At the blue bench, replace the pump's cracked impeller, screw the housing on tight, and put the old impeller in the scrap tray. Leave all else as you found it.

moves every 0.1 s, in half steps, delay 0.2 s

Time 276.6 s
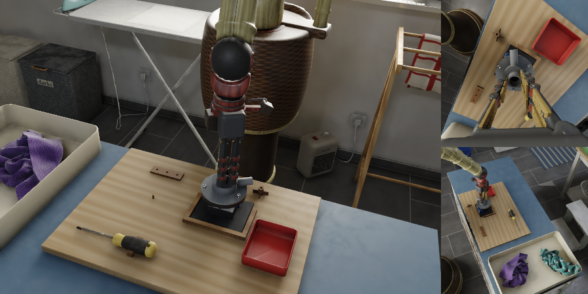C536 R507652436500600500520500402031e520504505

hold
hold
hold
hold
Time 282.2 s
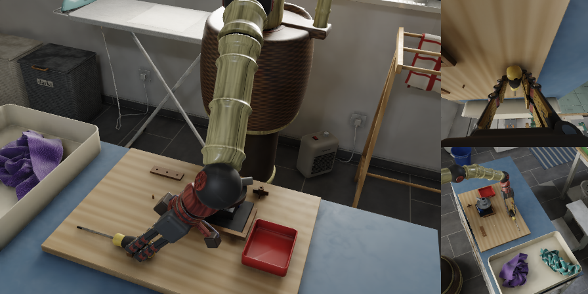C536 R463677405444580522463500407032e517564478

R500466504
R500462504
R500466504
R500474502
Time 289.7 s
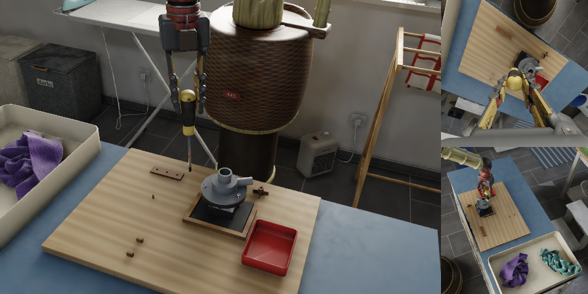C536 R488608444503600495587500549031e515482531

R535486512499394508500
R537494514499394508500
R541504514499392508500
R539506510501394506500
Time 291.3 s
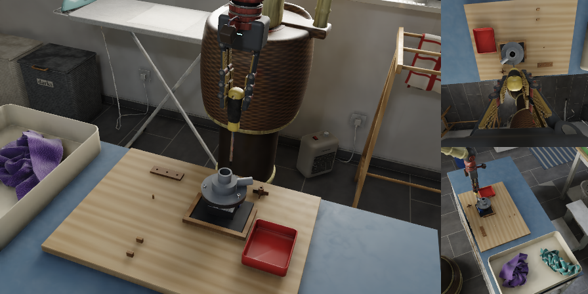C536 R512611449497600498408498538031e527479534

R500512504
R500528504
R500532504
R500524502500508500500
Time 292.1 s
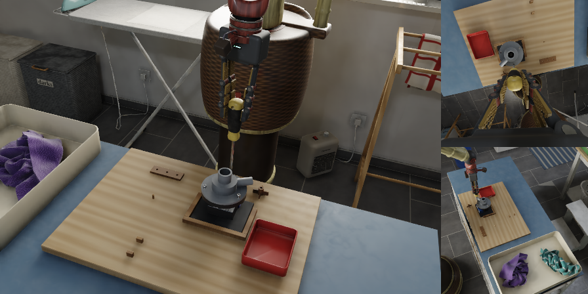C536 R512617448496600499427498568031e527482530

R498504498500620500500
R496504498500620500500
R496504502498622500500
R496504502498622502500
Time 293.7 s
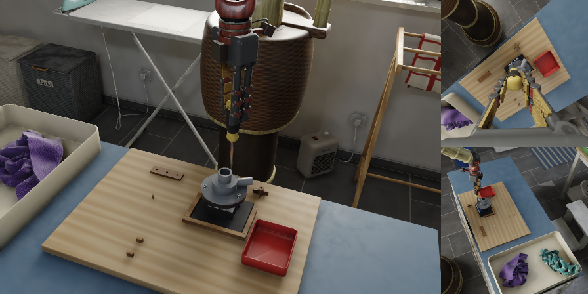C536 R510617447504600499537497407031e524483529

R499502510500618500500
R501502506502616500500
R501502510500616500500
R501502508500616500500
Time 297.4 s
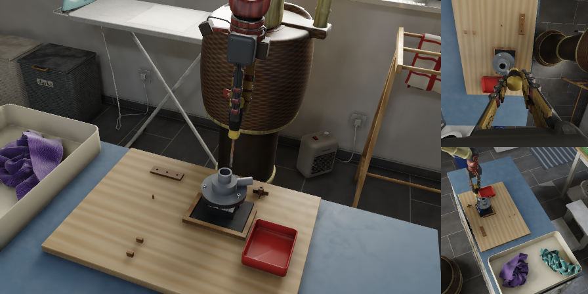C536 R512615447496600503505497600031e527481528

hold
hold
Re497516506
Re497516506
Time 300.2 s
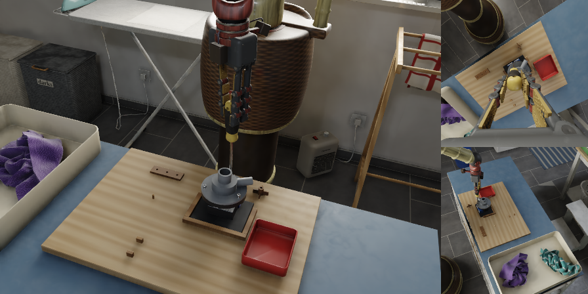C536 R509617447505600499537497407031e523483529

R503502510502618502500
R501502508502616500500
R503502510500616500500
R503502510500616500500
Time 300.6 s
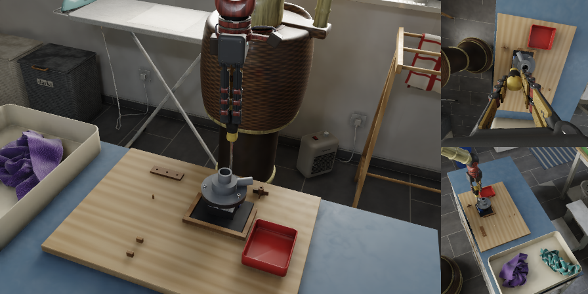C536 R510617448502600496461498408031e524482531

R507502507500616502500
R506502505500614500500
R502502502500580500500
R500502502500534500500
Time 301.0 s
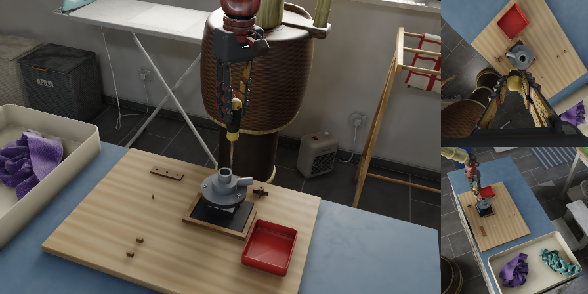C536 R511617449498600496405497469031e526481531

hold
hold
R500492504
R498484502500494500500
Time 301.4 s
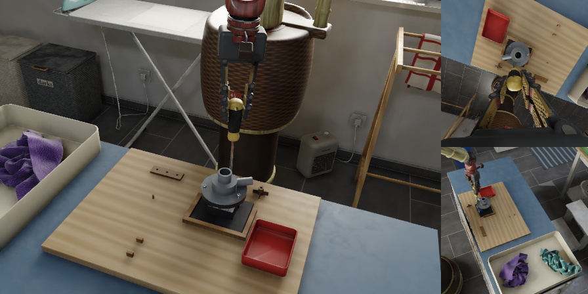C536 R511617449498600497400498494031e526481531

R496482502500454500500
R494488503500410500500
R494494503500390500500
R496496502500386500500
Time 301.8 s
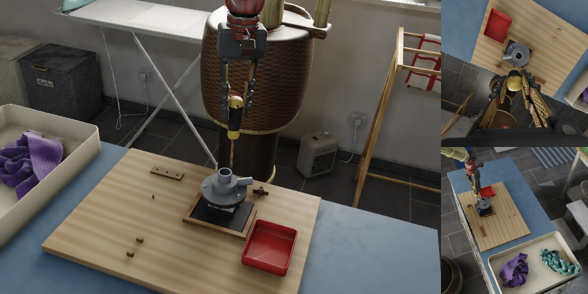C536 R511615448498600497404498471031e526480532

R498498500500386500500
R498496500500386500500
R498496498500386500500
R498496498500382500500
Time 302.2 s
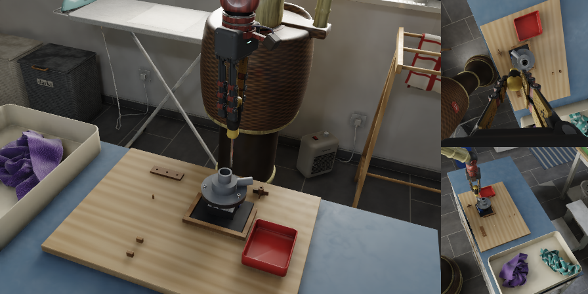C536 R510615448501600497459498409031e525481531

R498496500500380500500
R500496500500380500500
R502496498500382500500
R502496500500380500500
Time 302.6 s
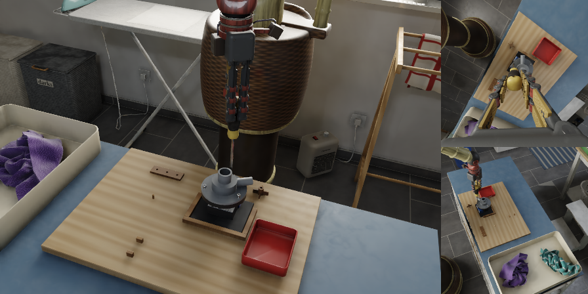C536 R510615447503600500554498416031e524482529

R504496500500380500500
R504496500500380500500
R504496502500380500500
R504496504500380500500
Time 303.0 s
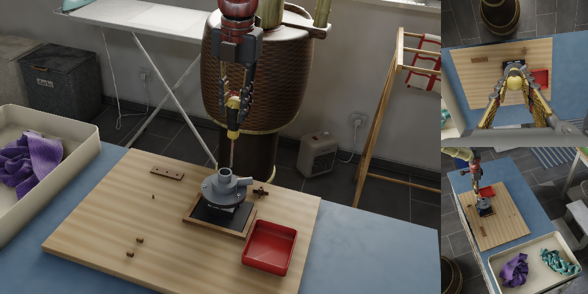C536 R511615446502600503598498479031e525483527

R504496504500382500500
R504496504500382500500
R503496506500380500500
R503496508500380500500
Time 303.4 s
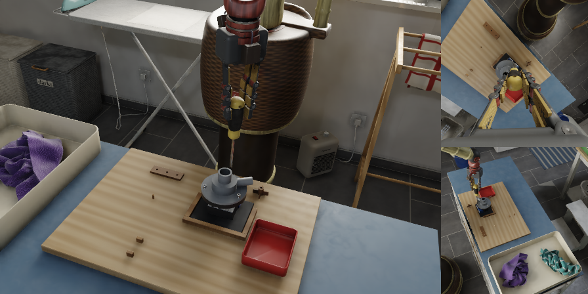C536 R512615446499600504570498571031e526482527

R501496508500380500500
R499496508500382500500
R499496506500416500500
R500496504500464500500
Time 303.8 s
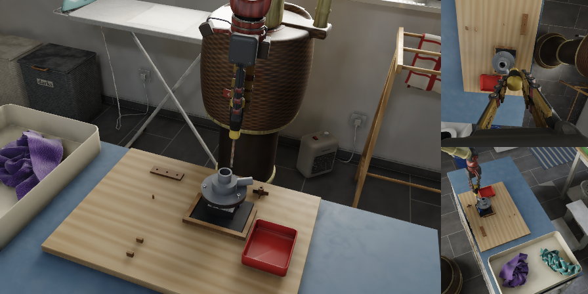C536 R513615447496600502499498600031e527481528

hold
hold
hold
R499508506
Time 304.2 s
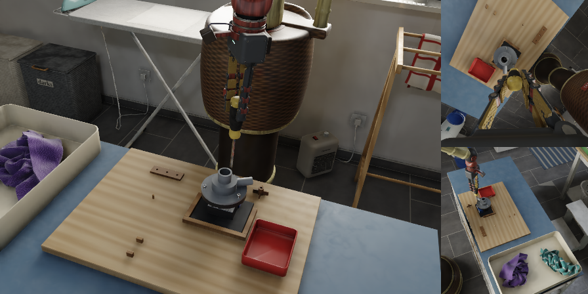C536 R513615447496600501472497596031e527481529

R500516504500508500500
R500512500500548500500
R496506500498594498500
R494506497498616498500
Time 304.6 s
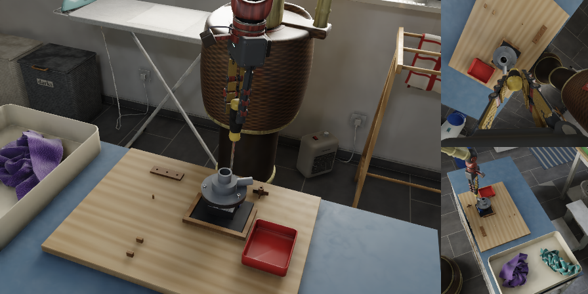C536 R513617447496600502479497598031e527482527

R494504495498620500500
R495504493500622502500
R492504499498622502500
R490504503496620502500
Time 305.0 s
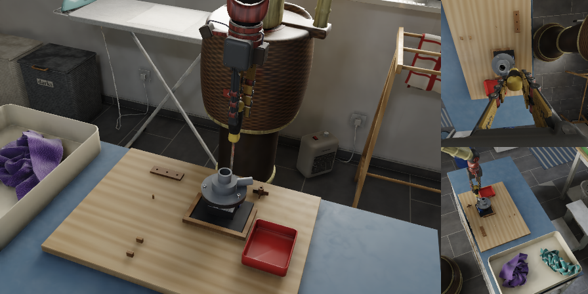C536 R512617446499600505559497581031e526484524

R489504507496620502500
R489504507498620502500
R491504505500620504500
R493504507500622504500
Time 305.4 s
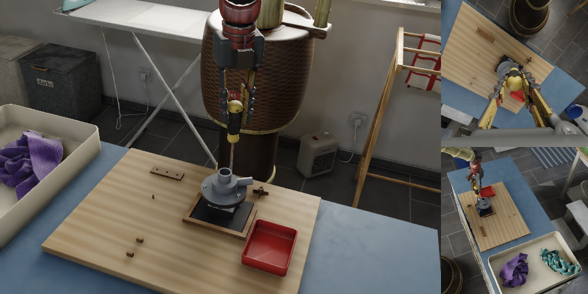C536 R511617446503600503600496504031e524484525

R495504510500622504500
R493504513500620502500
R495504514500620502500
R499504514500622502500
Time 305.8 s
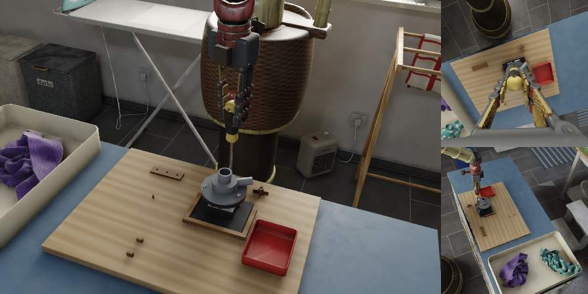C536 R509617447504600500556497417031e523482527

R501502512502620502500
R503502510502618502500
R501502510502616500500
R503502510500614500500
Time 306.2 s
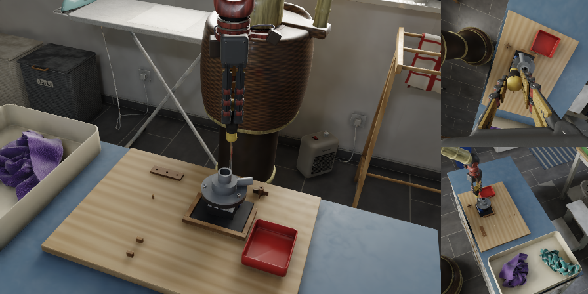C536 R510617448503600497482497402031e524481530

R505502509500616500500
R507502507500616502500
R506502505500614500500
R502502500500580500500
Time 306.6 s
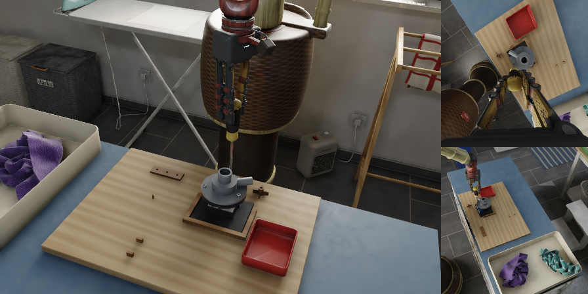C536 R511617449500600496413498450031e526480531

R500502500500534500500
hold
hold
R497492506
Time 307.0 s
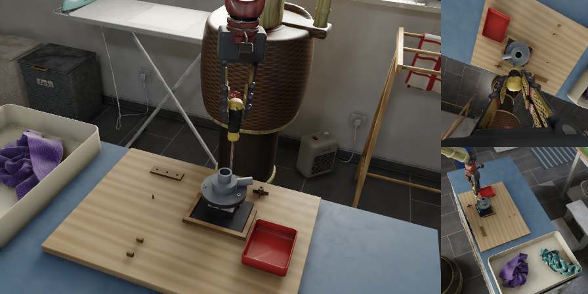C536 R511617449498600498400498494031e526481530

R496482502500492500500
R494482499502452500500
R494490499502406500500
R496496504500384500500
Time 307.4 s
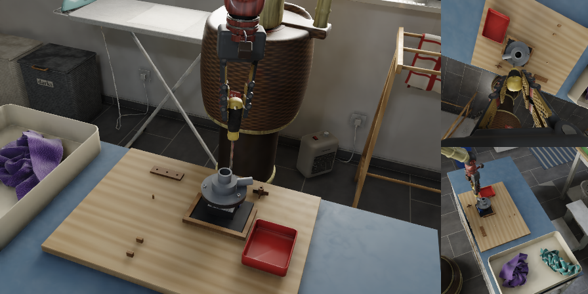C536 R511616448498600497401498487031e526480531

R496496504498382500500
R498496500500382500500
R498496500500380500500
R498496498500380500500
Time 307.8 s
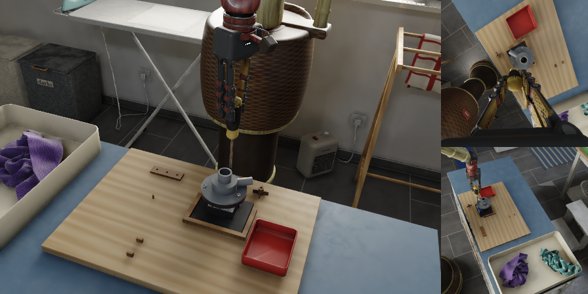C536 R510616448500600497444498417031e525480530

R500496498500380500500
R500496498500380500500
R502496498500380500500
R502496498500380500500
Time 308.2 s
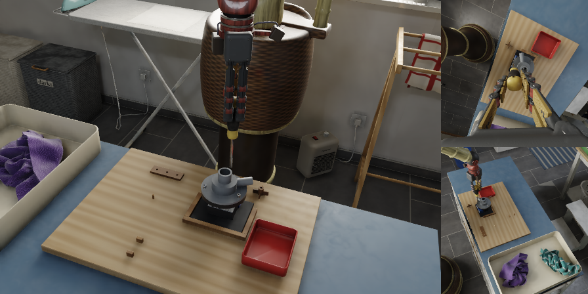C536 R510616447502600499530498405031e524481529

R502496500500380500500
R504496502500382500500
R504496502500382500500
R504496502500380500500
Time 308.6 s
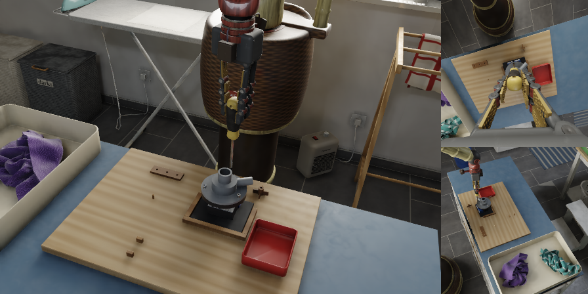C536 R511616446502600501593498464031e525482527

R504496504500380500500
R504496504500380500500
R503496506500380500500
R503496506500380500500
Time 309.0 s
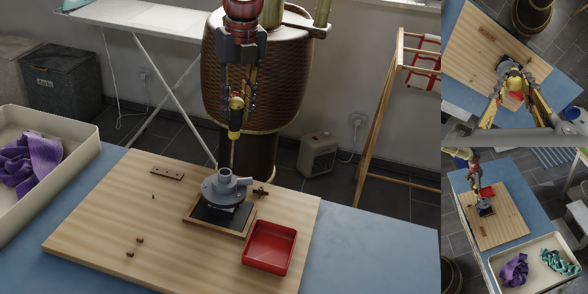C536 R512616446500600503580498560031e526482527

R501496508500380500500
R497496508500380498500
R497496508500390498500
R499496506500432500500
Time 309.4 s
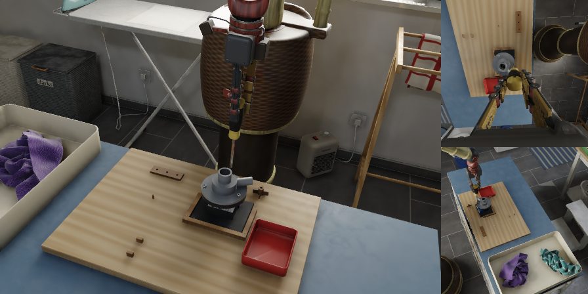C536 R513615447498600502514498599031e526481528

R500496504500474500500
hold
hold
Re501522508
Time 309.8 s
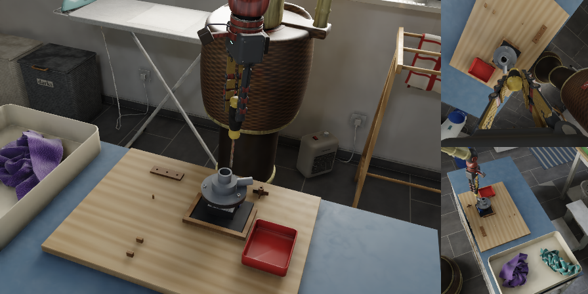C536 R512615447498600502472498596031e527481528

Re503522508
Re501518506
Re502514502
R500504504
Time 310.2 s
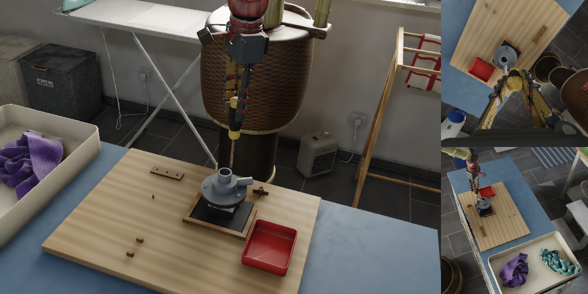C536 R512615447498600502472498596031e527482529

R500514504
R500516502500526500500
R500506500498574500500
R498506500498608500500
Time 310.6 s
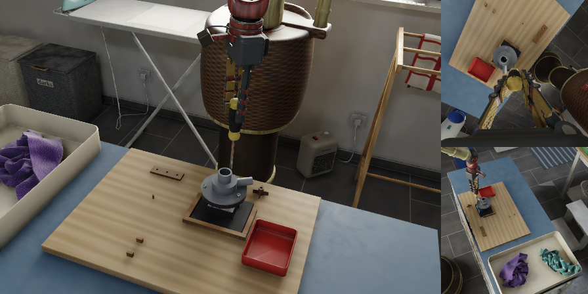C536 R512617447498600502479498598031e526483527

R494504495500618500500
R492504495500620500500
R492504499498622502500
R490504501498622502500
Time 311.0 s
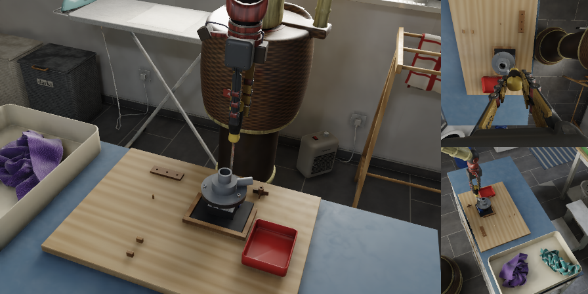C536 R512617446500600504559497581031e525484525

R490504503498620502500
R487504507498620502500
R491504509498620504500
R491504509500620504500
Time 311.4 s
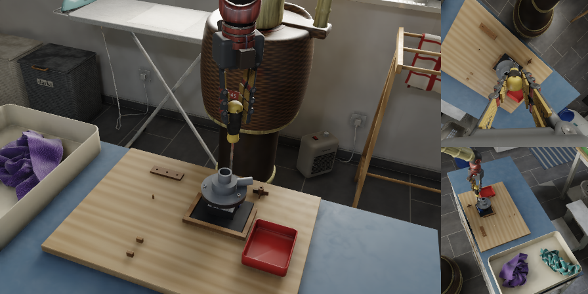C536 R510618446504600503600496504031e524484525

R495502512500620504500
R495502510502622504500
R495502512502622502500
R497502512502620502500
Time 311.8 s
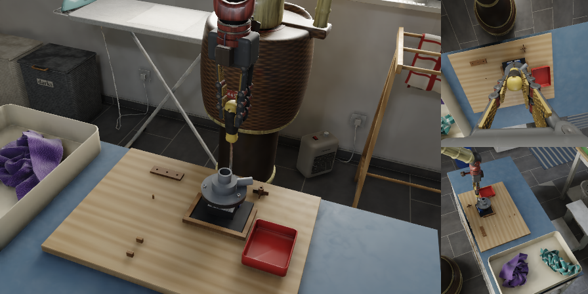C536 R510618447504600499573497432031e524483528

R499502514500620502500
R501502512502620502500
R503502510502620502500
R505502509502620502500
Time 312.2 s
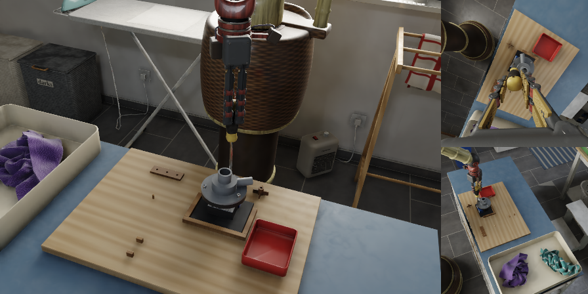C536 R510618448502600497493497400031e524481530

R503502506502618500500
R503502506500616500500
R504502504500618500500
R502502502500598500500
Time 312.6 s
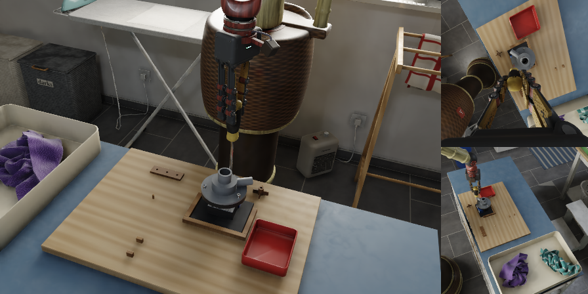C536 R511618449499600498418498442031e525481530

R500502502500552500500
hold
hold
R498492504
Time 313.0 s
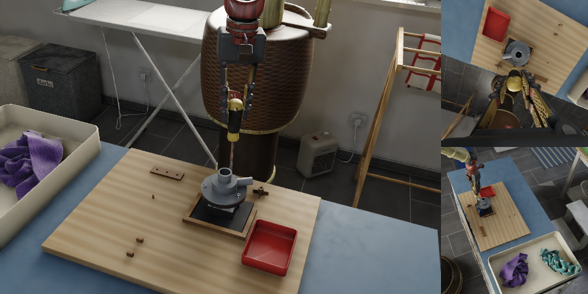C536 R511618448498600499400498494031e526481529

R496482502500492500500
R494482501500450500500
R494488501500406500500
R496494502500384500500
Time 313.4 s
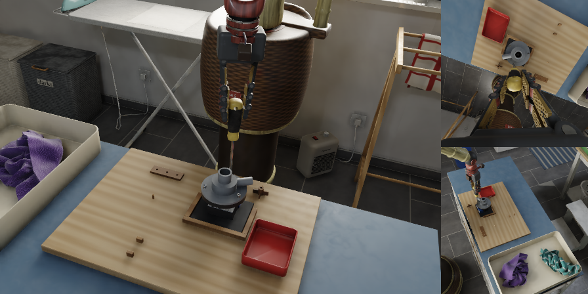C536 R511616448499600499402498479031e526481530

R496496502500382500500
R498496500500382500500
R498496502498380500500
R500496500500380500500
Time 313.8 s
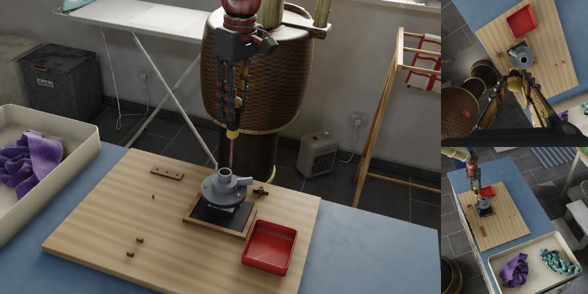C536 R510616448500600498444499417031e525481530

R500496500500380500500
R500496498500380500500
R500496500500380500500
R502496500500380500500
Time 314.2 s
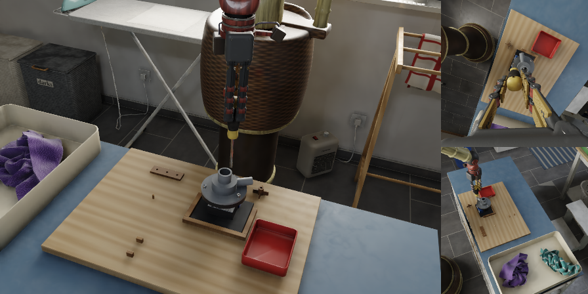C536 R510616447501600499540498409031e525481529

R504496500500380500500
R504496502500382500500
R502496502500382500500
R502498502500380500500
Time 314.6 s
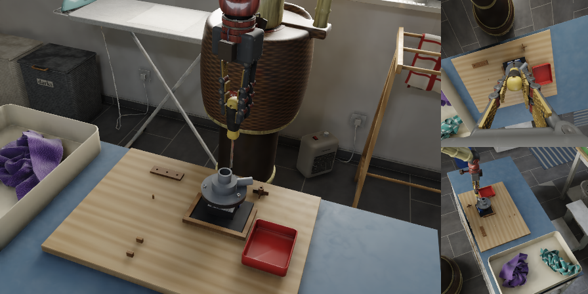C536 R511616446502600501593499464031e525481528

R504498504500380500500
R504496504500380500500
R504494504500380500500
R501496506500380500500
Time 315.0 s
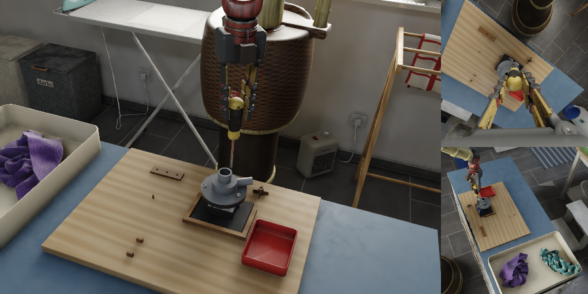C536 R512616446501600502586498550031e526482527

R501496506500380500500
R501496508500380500500
R501496508500390500500
R501496506500432500500
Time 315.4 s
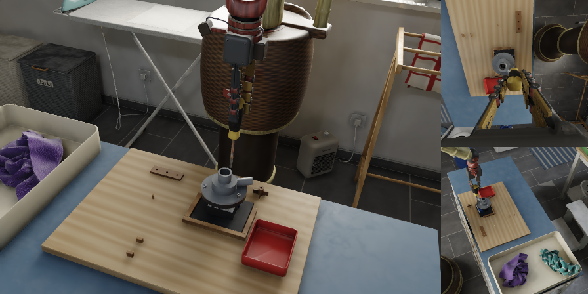C536 R512616447499600502514498599031e526481528

R500496504500474500500
hold
hold
hold
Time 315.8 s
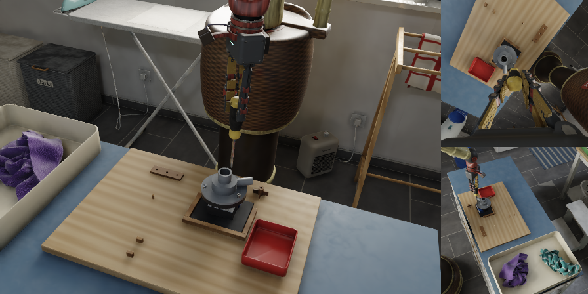C536 R513616448498600502472498596031e527481528

hold
R500506504
R500516504498508500500
R500514502498550500500
R498504498500594500500
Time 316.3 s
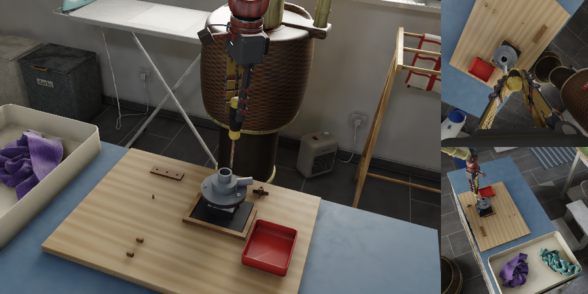C536 R513617448498600502473498596031e527482527

R496504496500616500500
R493504493500620500500
R490504499498620500500
R488502501498620500500
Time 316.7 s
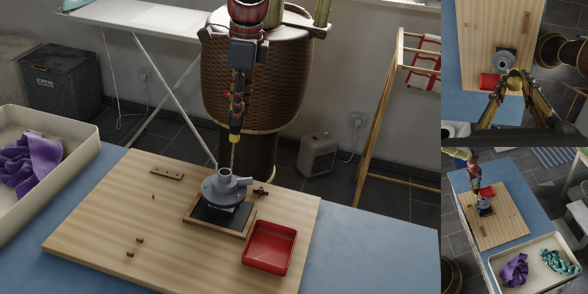C536 R513618446499600503540498592031e526483525

R490502503498622502500
R491502505498622504500
R493502509498620504500
R493502507500620504500
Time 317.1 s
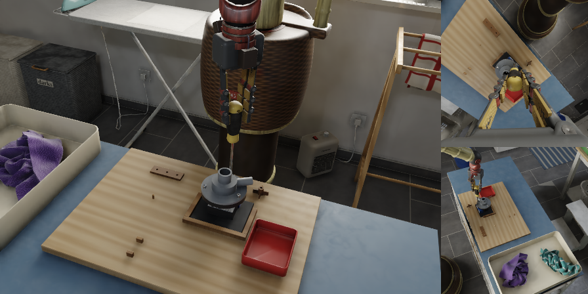C536 R511618446503600503597497526031e524483525

R491502509500622502500
R493502511500622502500
R493502511500620502500
R495502510502620502500
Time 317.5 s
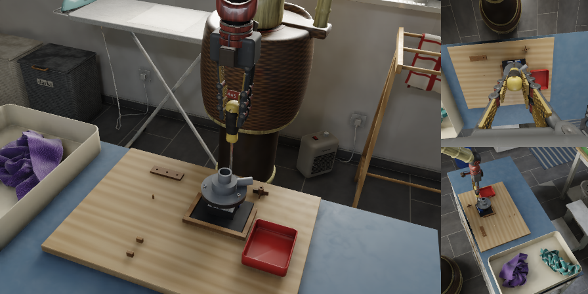C536 R510618446503600500580497441031e524482527

R499502512502622502500
R501502512502622502500
R503502510502620502500
R505502509502620502500
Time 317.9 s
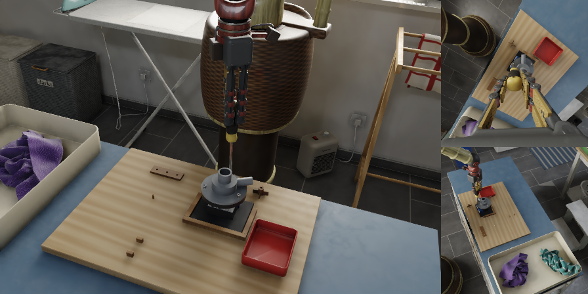C536 R510618448502600498503498400031e524481529

R503502510500620500500
R505502509500620500500
R506502505500622500500
R504502500502614500500
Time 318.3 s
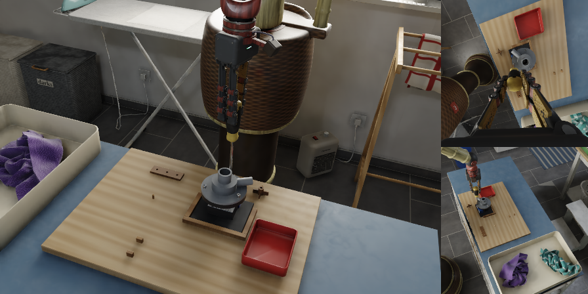C536 R511618449499600497418498443031e525480529

R500502502500570500500
R498502504498526500500
R497502506
Re500514496
